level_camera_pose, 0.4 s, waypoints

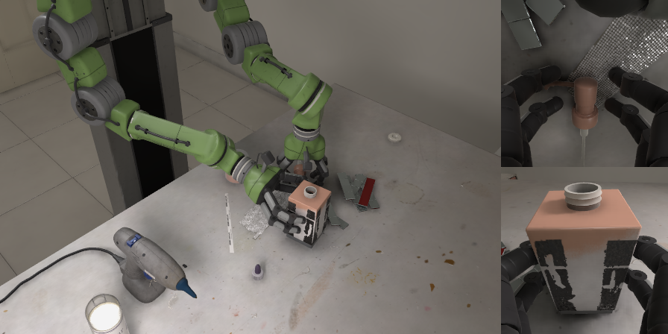R 120 716 687, 80 25 -54, -56 0 -83, 59, tips 19 -37 146, 18 38 146, -18 38 146, -18 -37 146. L 124 760 841, 1 100 9, -100 0 4, 45, tips 18 31 146, 18 -31 147, -18 -31 147, -18 31 147. Camera 782, 0 65 76, 100 0 0
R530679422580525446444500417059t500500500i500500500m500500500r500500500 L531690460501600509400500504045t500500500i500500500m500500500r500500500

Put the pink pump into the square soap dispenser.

R530680422580526446444500417044t500525493i500465490m500464489r500534490 L531690460500600509400500504018t500488500i500514500m500514500r500488500
